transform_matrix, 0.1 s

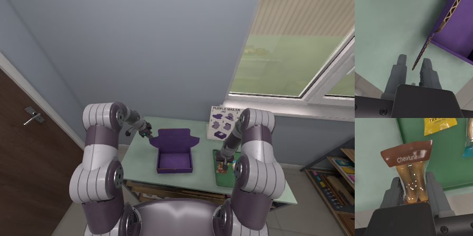R 385 -293 117, 1 -1 -100, -16 -99 1, 36. L 534 178 244, 23 -23 -95, -94 -30 -15, 24. Base. Camera 24 -2 881, 73 -1 -69, -1 -100 0
right matrix: 0.987 -0.160 0.010 0.385 -0.160 -0.987 -0.009 -0.293 0.011 0.008 -1.000 0.117; gripper: 0.036
left matrix: 0.253 -0.941 0.226 0.534 -0.923 -0.305 -0.234 0.178 0.289 -0.149 -0.945 0.244; gripper: 0.024
base: 0.000 0.000 0.000

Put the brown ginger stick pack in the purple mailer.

right matrix: 0.996 -0.091 0.000 0.427 -0.091 -0.996 0.000 -0.234 0.000 0.000 -1.000 0.133; gripper: 0.035
left matrix: 0.253 -0.941 0.225 0.534 -0.923 -0.305 -0.236 0.178 0.290 -0.148 -0.946 0.244
